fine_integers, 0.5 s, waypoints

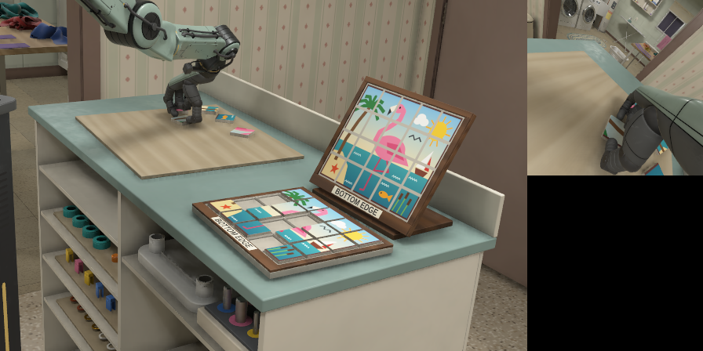R 752 16 14, -1 0 -100, 41 91 0, 26, tips 22 24 129, 22 87 130, 8 53 87, -14 49 77. Base. Camera -1005 -925 611, 87 35 -35, 39 -92 7
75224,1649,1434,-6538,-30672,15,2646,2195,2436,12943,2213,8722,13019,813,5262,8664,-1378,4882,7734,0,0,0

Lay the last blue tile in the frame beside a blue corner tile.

73416,-284,4756,-8869,-30117,28,1146,2215,3156,12726,2307,8129,12860,814,5264,8157,-1379,5002,7235,0,0,-7
